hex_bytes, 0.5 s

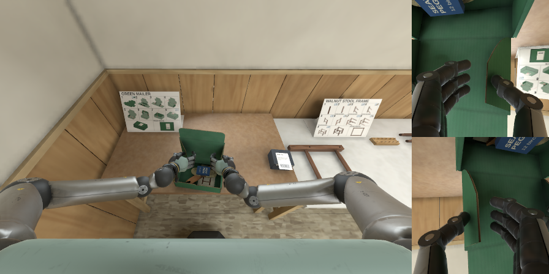R 72 673 389, -16 57 80, -98 -1 -19, 31, tips 0 -25 145, 23 23 146, 0 23 147, -23 23 147. L -99 676 407, 29 58 76, -94 0 35, 32, tips 0 26 145, 23 -23 146, 0 -24 146, -23 -23 147. Base. Head 0 52. Camera 1648, 0 79 62, 100 0 0

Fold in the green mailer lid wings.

9295C65EA4678005898CA80075480C80087F80180088D801800889801931B975FEB3A7FCA4C89A8008A27FE80078A801800787801800784801800800800800800
